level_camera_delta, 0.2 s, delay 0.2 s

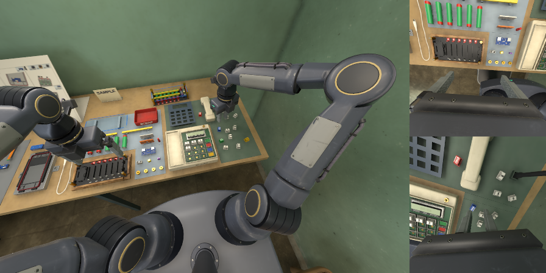R 80 531 443, -1 100 0, 82 1 57, 26. L -326 428 199, 0 100 0, 98 0 20, 110. Base. Head -12 57. Camera 606, 0 84 54, 100 0 0

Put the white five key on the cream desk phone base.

R573527566500480500500 L500500500500500500500 B500500500
